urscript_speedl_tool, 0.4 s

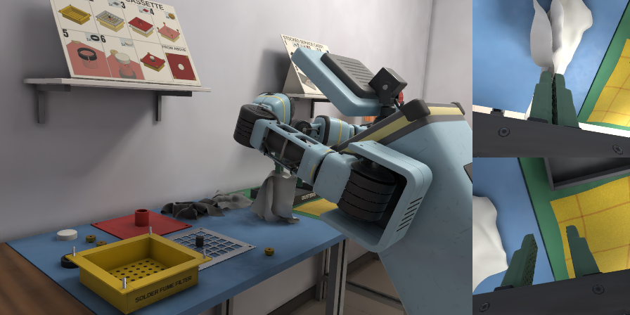R 238 308 1425, 1 100 1, 67 -1 74, 35. L 155 231 1290, 1 100 1, 67 -1 75, 2. Base. Camera 410, 1 15 99, 100 -4 0

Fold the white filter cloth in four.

speedl(in_tool([0.000, 0.000, 0.000, 0.00, 0.00, 0.00]), a=5) # right
rq_move(175) # right
speedl(in_tool([0.000, -0.069, 0.084, 0.00, 0.00, 0.00]), a=5) # left
rq_move(255) # left
set_base([0.000, 0.000, 0.000])
